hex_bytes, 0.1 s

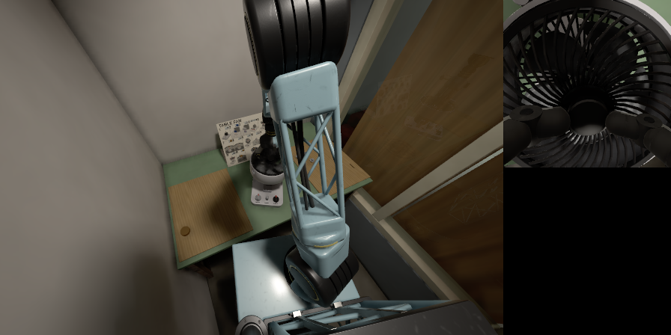R 101 679 606, 5 100 1, 99 -5 15, 31, tips 0 -28 158, 30 95 176, 0 27 160, -30 95 176. Base. Camera 1700, 0 78 62, 100 0 0

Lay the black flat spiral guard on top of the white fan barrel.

80380D800800800800E46800800800800800800800800800800800800800800800
